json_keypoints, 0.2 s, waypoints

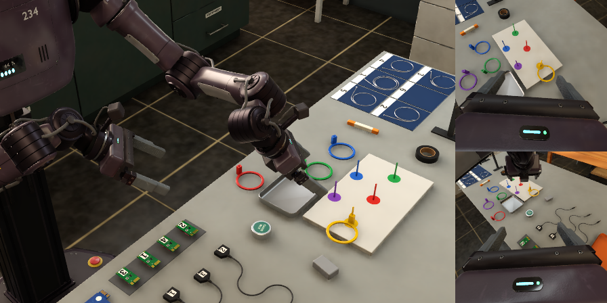R 452 75 221, 51 64 -57, 79 -61 2, 110. L 630 342 154, 35 58 -74, 83 -56 -5, 110. Camera 1226 -531 1028, -55 57 -62, 72 69 -1
{"right": {"points": [390.9, -2.0, 289.3, 401.3, 114.7, 219.5, 503.6, 35.3, 222.1]}, "left": {"points": [588.6, 272.6, 241.8, 684.0, 306.2, 150.1, 576.3, 378.8, 157.0]}}

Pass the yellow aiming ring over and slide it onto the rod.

{"done": true}
